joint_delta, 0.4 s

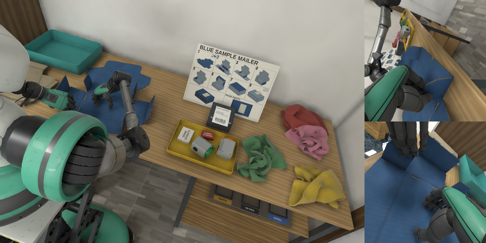R joints 49 9 -43 70 63 -76 -55, 518 35 17, 0 0 -100, 2 100 0, 52, tips 15 13 124, 21 80 125, 4 80 125, -13 81 122, -27 83 109. L joints 6 58 -25 132 58 -49 -55, 394 128 65, 52 0 -86, 0 100 -1, 0, tips 17 -40 123, 21 -52 126, 3 -50 125, -12 -47 121, -27 -48 109. Torso joints 255. Base. Camera -169 -460 854, 66 9 -75, 28 -95 14

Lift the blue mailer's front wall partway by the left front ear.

R499499499496499502497501t500500500i500502501m500500500r500500500l500501500 L513512508471544509465500t502466482i497524488m502507495r500504498l500499500 B500500500
